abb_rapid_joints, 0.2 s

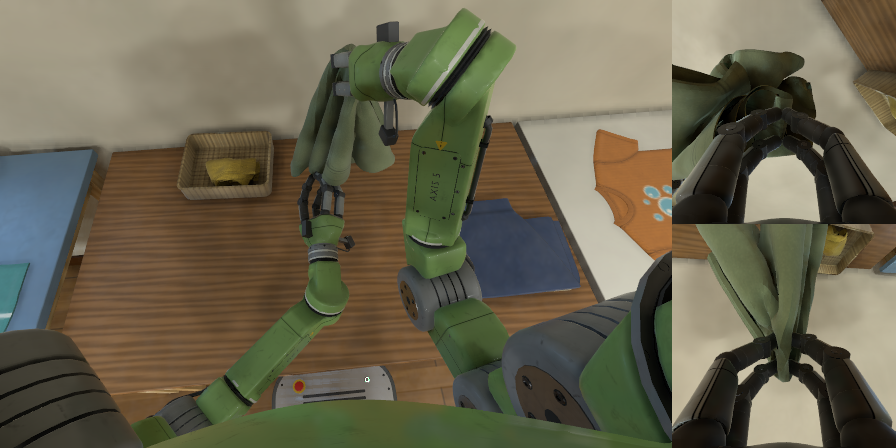R joints -12 -5 60 106 136 135 47, 544 -70 460, 77 28 -57, -24 96 14, 1, tips 18 -9 147, 18 7 146, -18 7 146, -18 -10 148. L joints -48 -23 21 91 -85 -54 67, 511 -8 217, 99 -3 9, 9 70 -71, 0, tips 18 4 148, 18 -9 148, -18 -10 147, -18 6 147. Torso joints 775. Base. Head -5 62. Camera 97 -6 803, 47 -4 -88, -9 -100 0
T_ROB_R: MoveAbsJ [-12.0,-5.3,60.5,106.2,136.1,135.5,46.7], vmax, fine, tool0;
T_ROB_R: g_MoveTo 0.8;
T_ROB_R: Set_thumb [17.8,-9.3,146.7];
T_ROB_R: Set_index [18.4,7.5,146.4];
T_ROB_R: Set_middle [-18.4,6.6,146.1];
T_ROB_R: Set_ring [-18.4,-9.6,147.8];
T_ROB_L: MoveAbsJ [-47.7,-23.5,21.1,90.9,-84.8,-54.0,66.7], vmax, fine, tool0;
T_ROB_L: g_MoveTo 0.0;
T_ROB_L: Set_thumb [18.2,3.5,147.7];
T_ROB_L: Set_index [18.4,-9.5,148.1];
T_ROB_L: Set_middle [-18.4,-9.9,147.0];
T_ROB_L: Set_ring [-18.4,6.1,147.0];
Set_torso [775.4];
Set_base [0.0,0.0,0.0];
Set_head [-5.1,62.0];

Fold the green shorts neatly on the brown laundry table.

T_ROB_R: MoveAbsJ [-12.0,-5.3,60.5,106.3,136.1,135.5,46.8], vmax, fine, tool0;
T_ROB_R: g_MoveTo 0.0;
T_ROB_R: Set_thumb [18.6,18.5,129.8];
T_ROB_R: Set_index [18.4,-31.6,119.2];
T_ROB_R: Set_middle [-18.4,-31.1,119.1];
T_ROB_R: Set_ring [-18.4,31.2,119.3];
T_ROB_L: Set_thumb [18.2,0.8,146.7];
T_ROB_L: Set_index [18.4,-0.9,146.6];
T_ROB_L: Set_middle [-18.4,-4.0,146.5];
T_ROB_L: Set_ring [-18.4,0.3,146.5];
Set_base [0.0,0.1,0.0];
